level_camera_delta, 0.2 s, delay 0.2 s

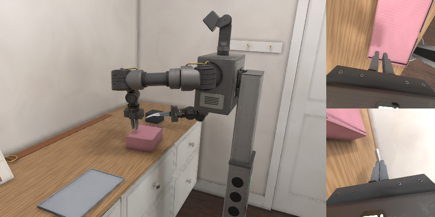R 8 574 1807, -99 10 6, -10 -99 4, 0. L -147 571 1523, 5 98 20, 97 0 -26, 12. Base. Camera 708, 1 28 96, 100 -4 0

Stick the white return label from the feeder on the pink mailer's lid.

R483500411500495500500 L500500500 B500500500
